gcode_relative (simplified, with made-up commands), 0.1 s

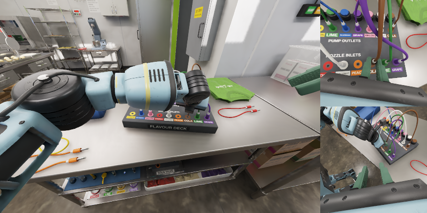R 415 -287 1190, 33 61 -72, 88 -47 0, 32. L 604 -137 981, 57 -19 -80, -33 -94 -1, 14. Base. Head 0 37. Camera 214 0 1285, 80 0 -60, 0 -100 0

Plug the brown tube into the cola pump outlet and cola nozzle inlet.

T2 G91 G1 X0.0 Y-0.1 Z-3.2 A0.0 B0.0 C0.0 S0.0
